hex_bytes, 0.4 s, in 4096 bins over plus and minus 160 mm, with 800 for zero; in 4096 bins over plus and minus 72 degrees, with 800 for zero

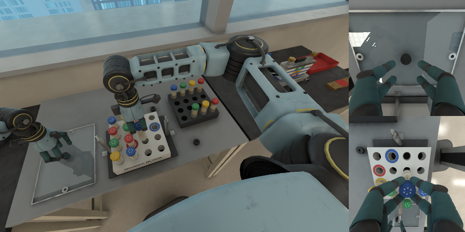R -128 425 269, 0 100 0, 34 0 -94, 8, tips 19 -11 130, 19 13 130, -19 12 130, -19 -10 130. L -453 542 222, 0 100 0, -32 0 95, 43, tips 19 29 131, 19 -30 131, -19 -30 131, -19 30 131. Base. Camera 610, 0 81 59, 100 0 0

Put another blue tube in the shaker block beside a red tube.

8247F6901800800800FFF8008008008008008008008008008008008008008008008008008009C5800800800800800800800800800800800800800800800
